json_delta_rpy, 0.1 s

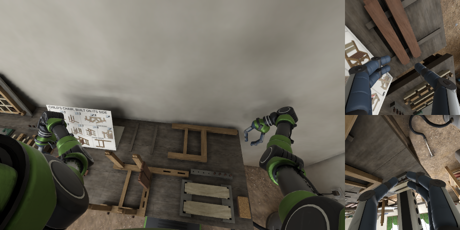R 535 -402 964, -47 23 -86, -53 -85 6, 18, tips 0 -18 146, 12 17 146, -12 17 146. L 321 738 954, -20 12 -97, -81 53 23, 51, tips 0 35 145, 12 -34 147, -12 -34 146. Base. Head 8 55. Camera 106 11 1770, 56 8 -82, 14 -99 0

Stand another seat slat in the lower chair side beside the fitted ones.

{"right": {"grip": 0.15}, "left": {"position": {"x": -8.5, "y": -9.7, "z": -8.0}, "rotation": {"roll": -0.4, "pitch": -1.1, "yaw": 3.5}}}
